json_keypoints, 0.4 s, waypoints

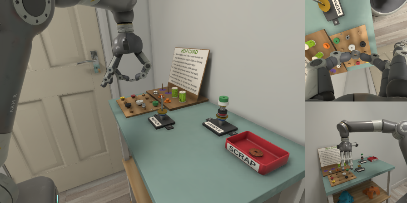R 501 275 138, 0 1 -100, -91 42 0, 22, tips 0 -25 158, 30 108 170, 0 20 160, -30 96 175. Base. Camera 293 -341 300, 40 84 -38, 89 -46 -8
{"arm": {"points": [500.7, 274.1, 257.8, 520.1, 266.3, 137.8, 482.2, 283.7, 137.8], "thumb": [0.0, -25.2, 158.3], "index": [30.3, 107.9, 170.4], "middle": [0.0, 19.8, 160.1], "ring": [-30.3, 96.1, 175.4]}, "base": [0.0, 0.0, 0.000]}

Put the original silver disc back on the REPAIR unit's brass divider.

{"arm": {"points": [544.0, 126.9, 247.9, 556.5, 121.3, 127.9, 531.8, 132.7, 127.8], "thumb": [0.0, -15.2, 153.2], "index": [30.3, 107.6, 170.8], "middle": [0.0, 5.6, 152.9], "ring": [-30.3, 95.4, 175.7]}}
